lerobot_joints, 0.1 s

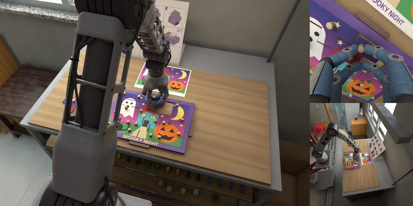R joints 4 35 112 0 36 52, 745 -32 937, -6 0 -100, 56 -83 -4, 7, tips 19 -11 146, 18 12 146, -18 7 144, -18 -5 144. Torso joints 480. Base. Camera 156 -192 1677, 60 17 -78, 26 -97 -1
{"j1.pos": 3.6, "j2.pos": 35.4, "j3.pos": 111.7, "j4.pos": -0.1, "j5.pos": 36.5, "j6.pos": 52.2, "grip.pos": 5, "thumb_x.pos": 18.6, "thumb_y.pos": -11.3, "thumb_z.pos": 146.4, "index_x.pos": 18.4, "index_y.pos": 11.5, "index_z.pos": 146.3, "middle_x.pos": -18.4, "middle_y.pos": 6.9, "middle_z.pos": 143.8, "ring_x.pos": -18.4, "ring_y.pos": -5.2, "ring_z.pos": 144.0, "t1.pos": 480.3, "forward.pos": 0.0, "left.pos": 0.0, "turn_left.pos": 0.0}

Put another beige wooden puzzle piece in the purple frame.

{"j1.pos": 3.6, "j2.pos": 36.2, "j3.pos": 111.8, "j4.pos": -0.1, "j5.pos": 35.7, "j6.pos": 52.1, "grip.pos": 0, "thumb_x.pos": 18.6, "thumb_y.pos": -1.3, "thumb_z.pos": 142.4, "index_x.pos": 19.4, "index_y.pos": -1.5, "index_z.pos": 141.3, "middle_x.pos": -18.4, "middle_y.pos": 1.5, "middle_z.pos": 141.5, "ring_x.pos": -18.4, "ring_y.pos": 1.0, "ring_z.pos": 141.2, "t1.pos": 480.3, "forward.pos": 0.0, "left.pos": 0.0, "turn_left.pos": 0.0}
